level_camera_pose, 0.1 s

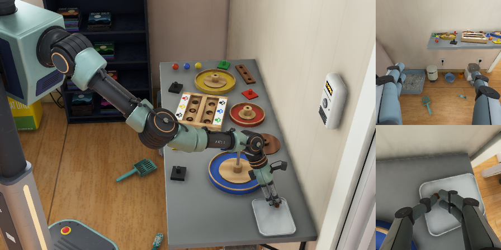R 296 1177 1059, 41 87 -25, -11 -22 -97, 2, tips 0 -10 145, 12 8 146, -12 8 146. L -553 1074 1847, 94 34 10, 8 8 -99, 126, tips 0 75 145, 12 -74 147, -12 -74 147. Base. Camera 1213, 0 63 78, 100 0 0
R574794515541587475489478403002t500500500i500500500m500500500 L362769712594534510508508401126t500500500i500500500m500500500 B500500500

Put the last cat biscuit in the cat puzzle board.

R574794514543588479488483402020t500491501i500510500m500510500
